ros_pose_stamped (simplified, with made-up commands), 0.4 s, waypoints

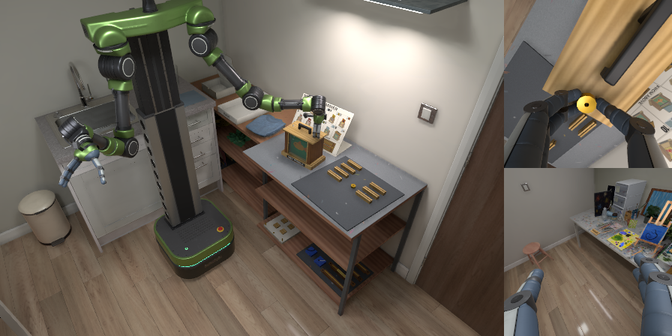R 472 -558 499, 71 -50 -50, -57 -82 0, 126, tips 0 -75 146, 12 74 147, -12 74 147. L 504 642 210, 0 -1 -100, -58 81 -1, 19, tips 0 18 146, 12 -18 147, -12 -17 147. Base. Camera 1652 -628 1331, -64 45 -63, 60 80 -4
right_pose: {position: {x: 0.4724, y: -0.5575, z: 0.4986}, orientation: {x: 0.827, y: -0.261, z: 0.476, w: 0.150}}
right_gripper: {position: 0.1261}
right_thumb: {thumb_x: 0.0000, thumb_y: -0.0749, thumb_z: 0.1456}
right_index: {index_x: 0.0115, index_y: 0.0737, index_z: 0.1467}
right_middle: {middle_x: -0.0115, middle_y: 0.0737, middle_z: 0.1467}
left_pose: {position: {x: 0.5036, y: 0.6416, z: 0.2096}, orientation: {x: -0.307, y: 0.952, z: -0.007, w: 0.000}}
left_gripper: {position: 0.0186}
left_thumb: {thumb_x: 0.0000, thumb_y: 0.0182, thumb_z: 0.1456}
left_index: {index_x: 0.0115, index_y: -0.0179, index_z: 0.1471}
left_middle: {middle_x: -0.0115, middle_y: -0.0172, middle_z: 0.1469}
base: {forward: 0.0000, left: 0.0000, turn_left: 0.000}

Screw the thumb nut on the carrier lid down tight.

right_pose: {position: {x: 0.4726, y: -0.5570, z: 0.4988}, orientation: {x: 0.826, y: -0.261, z: 0.476, w: 0.150}}
right_index: {index_x: 0.0115, index_y: 0.0736, index_z: 0.1467}
right_middle: {middle_x: -0.0115, middle_y: 0.0736, middle_z: 0.1467}
left_pose: {position: {x: 0.5043, y: 0.6414, z: 0.2097}, orientation: {x: 0.201, y: 0.980, z: -0.006, w: -0.001}}
left_gripper: {position: 0.0011}
left_thumb: {thumb_x: 0.0000, thumb_y: -0.0008, thumb_z: 0.1366}
left_index: {index_x: 0.0115, index_y: -0.0019, index_z: 0.1411}
left_middle: {middle_x: -0.0115, middle_y: -0.0022, middle_z: 0.1409}
